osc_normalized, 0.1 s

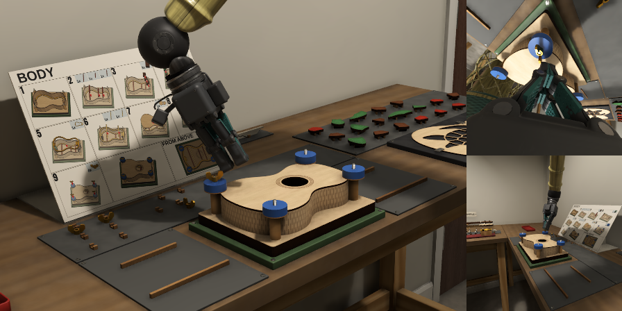R 651 -42 1008, -43 -19 -88, 41 -91 0, 0. Base. Camera -67 938 1437, 56 -76 -33, -81 -58 -4

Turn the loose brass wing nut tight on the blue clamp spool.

[-0.013, 0.031, 0.001, 0.000, 0.000, 0.000, 1.00, 0.000, 0.000, 0.000]
